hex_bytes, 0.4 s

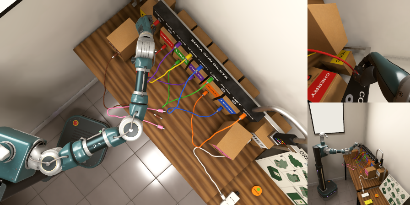R 1 1050 454, 54 70 48, -66 0 75, 5, tips 16 33 123, 16 62 124, 6 44 74, -10 40 66, -21 39 59. Base. Camera 1338, 1 100 9, 100 -1 0

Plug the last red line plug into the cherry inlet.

8397F4852800800800E09800800800800800800800800800800800800800800800800800800
